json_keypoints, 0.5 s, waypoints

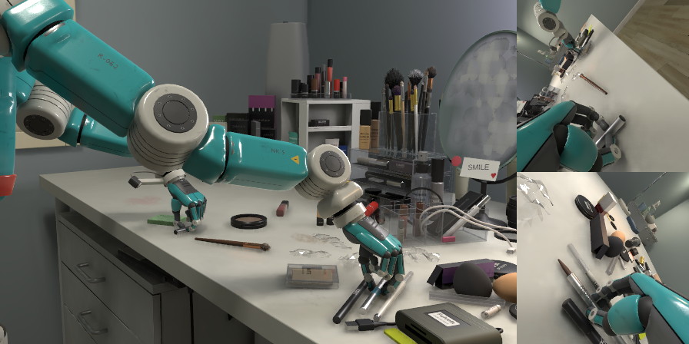R 349 -467 749, 0 0 -100, 28 -96 0, 5, tips 10 22 82, 15 37 83, 3 37 82, -7 26 40, -14 26 36. L 378 -68 742, 0 0 -100, -9 100 0, 1, tips 12 -21 72, 13 -36 73, 4 -29 46, -7 -26 41, -14 -26 37. Camera -259 -785 1008, 75 64 -16, 65 -76 0
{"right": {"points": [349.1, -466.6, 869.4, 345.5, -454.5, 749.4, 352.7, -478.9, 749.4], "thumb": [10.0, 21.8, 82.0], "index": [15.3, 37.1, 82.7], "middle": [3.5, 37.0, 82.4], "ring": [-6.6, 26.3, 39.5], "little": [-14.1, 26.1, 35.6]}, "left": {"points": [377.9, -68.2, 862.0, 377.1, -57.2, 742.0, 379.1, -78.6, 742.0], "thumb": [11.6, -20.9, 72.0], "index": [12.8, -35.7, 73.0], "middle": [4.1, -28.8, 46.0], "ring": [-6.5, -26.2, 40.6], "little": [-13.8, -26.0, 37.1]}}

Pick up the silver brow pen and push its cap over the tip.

{"right": {"points": [348.8, -467.6, 876.6, 346.0, -457.9, 756.6, 351.6, -477.1, 756.6], "thumb": [11.1, 30.6, 79.2], "index": [14.5, 34.1, 80.9], "middle": [3.4, 33.3, 80.7], "ring": [-6.7, 26.4, 38.6], "little": [-13.9, 26.1, 35.5]}, "left": {"points": [377.7, -68.3, 869.9, 377.0, -58.0, 750.0, 378.9, -77.9, 749.9], "thumb": [12.3, -25.5, 70.0], "index": [13.4, -30.8, 70.0], "middle": [4.1, -28.9, 43.7], "ring": [-6.5, -27.2, 39.4], "little": [-13.2, -26.0, 35.8]}}
